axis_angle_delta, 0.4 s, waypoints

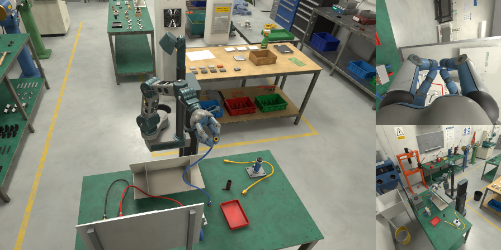R -105 650 519, -24 92 -32, 75 39 54, 13, tips 0 -15 154, 17 0 156, 0 18 156, -17 0 156. Base. Camera 194 1364 1271, -19 -73 -66, -98 22 4

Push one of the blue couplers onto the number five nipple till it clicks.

position: 7.4 0.6 -14.7; rotation: -0.91 -0.40 -0.12 22.8; gripper: 0.0; thumb: 0.0 0.7 -0.4; index: -1.8 0.0 -1.0; middle: 0.0 -1.8 -1.0; ring: 1.7 0.0 -1.0
base: 0.0 0.0 0.0
